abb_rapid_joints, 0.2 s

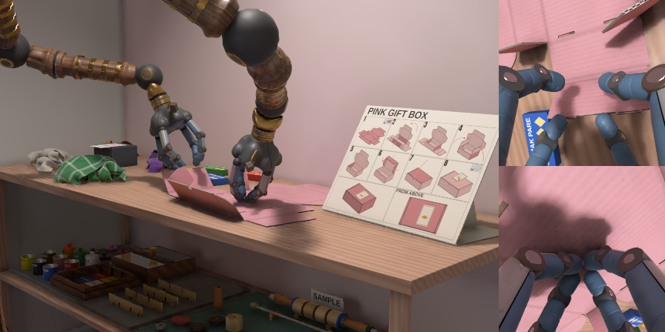R joints 35 57 -104 80 76 -55 -45, 664 -13 22, 0 40 -92, -1 92 40, 10, tips 0 -13 176, 17 0 179, 0 17 179, -17 0 179. L joints 74 56 -109 103 66 -57 64, 624 237 84, 23 -43 -87, -86 -51 3, 60, tips 0 39 178, 40 0 179, 0 -40 179, -36 2 177. Torso joints 495. Base. Camera -323 -1514 373, 55 82 -15, 83 -55 0
T_ROB_R: MoveAbsJ [34.9,57.0,-103.6,79.6,75.7,-54.8,-44.8], vmax, fine, tool0;
T_ROB_R: g_MoveTo 9.8;
T_ROB_R: Set_thumb [0.0,-12.8,175.8];
T_ROB_R: Set_index [16.6,0.0,178.6];
T_ROB_R: Set_middle [0.0,16.6,178.6];
T_ROB_R: Set_ring [-16.9,0.5,178.5];
T_ROB_L: MoveAbsJ [73.9,55.8,-108.7,103.1,66.2,-56.6,63.6], vmax, fine, tool0;
T_ROB_L: g_MoveTo 59.8;
T_ROB_L: Set_thumb [0.0,39.5,178.4];
T_ROB_L: Set_index [39.9,-0.2,178.7];
T_ROB_L: Set_middle [0.0,-39.9,178.7];
T_ROB_L: Set_ring [-36.2,1.6,177.1];
Set_torso [495.3];
Set_base [0.0,0.0,0.0];

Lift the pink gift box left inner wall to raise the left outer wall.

T_ROB_R: MoveAbsJ [34.2,55.8,-103.8,77.6,75.6,-53.7,-46.0], vmax, fine, tool0;
T_ROB_R: g_MoveTo 45.5;
T_ROB_R: Set_thumb [0.0,-48.7,188.9];
T_ROB_R: Set_index [20.6,-1.0,181.6];
T_ROB_R: Set_middle [0.0,16.6,179.5];
T_ROB_R: Set_ring [-17.0,0.6,178.6];
T_ROB_L: MoveAbsJ [71.2,56.0,-108.2,105.0,62.1,-58.8,69.1], vmax, fine, tool0;
T_ROB_L: g_MoveTo 59.6;
T_ROB_L: Set_index [39.9,-0.2,178.1];
T_ROB_L: Set_middle [0.0,-39.3,178.6];
T_ROB_L: Set_ring [-29.5,6.3,175.7];
Set_torso [493.5];
Set_base [0.0,-0.1,0.0];
